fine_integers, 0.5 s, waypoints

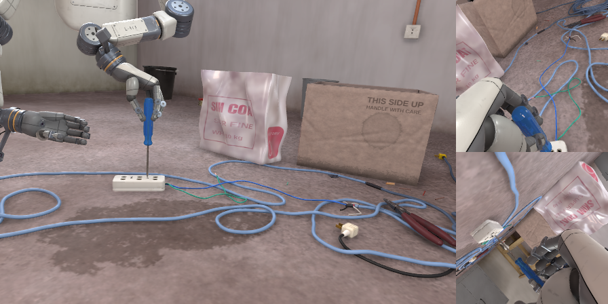R 391 -26 122, 74 67 3, -64 72 -28, 50, tips 15 14 124, 21 79 125, 4 79 125, -12 80 122, -27 82 109. L 433 161 191, 29 14 -95, 21 -97 -8, 10, tips 15 -34 123, 22 -58 126, 3 -61 124, -13 -52 122, -28 -55 109. Camera 1246 157 329, -93 25 -26, 24 97 7
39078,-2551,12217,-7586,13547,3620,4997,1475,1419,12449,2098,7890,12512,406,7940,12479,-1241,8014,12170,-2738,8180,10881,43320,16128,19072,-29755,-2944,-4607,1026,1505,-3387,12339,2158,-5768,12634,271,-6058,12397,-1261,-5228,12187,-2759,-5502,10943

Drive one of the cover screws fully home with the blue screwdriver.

39112,-2542,12237,-7585,13545,3620,4988,1477,1402,12471,2095,7910,12513,408,7959,12484,-1244,7995,12167,-2737,8184,10879,43491,16131,18683,-30324,4271,-5006,50,1661,-6284,11044,1960,-4209,11923,487,-4489,11653,-1260,-5109,12171,-2791,-5582,10940
